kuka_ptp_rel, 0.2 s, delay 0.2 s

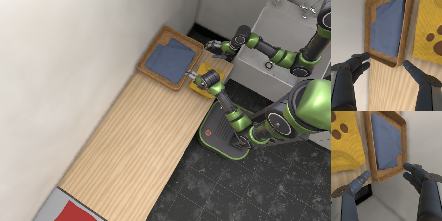R joints -3 -21 121 9 -93 -4, 441 -164 189, 72 20 -66, 68 0 74, 72, tips 0 -45 146, 12 44 147, -12 44 147. L joints -25 -11 113 6 -94 18, 464 46 181, 69 -20 -70, -71 0 -70, 73, tips 0 45 146, 12 -44 147, -12 -44 147. Torso joints 788. Base. Camera 347 544 1373, 12 -20 -97, -87 -50 0

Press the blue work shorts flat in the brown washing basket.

R: PTP_REL {A1 0.09, A2 -0.28, A3 0.17, A4 0.13, A5 0.33, A6 -0.12}
R: GRIP(79.8)
L: PTP_REL {A1 -0.38, A2 -0.52, A3 0.48, A4 -0.22, A5 0.36, A6 0.31}
L: GRIP(79.9)
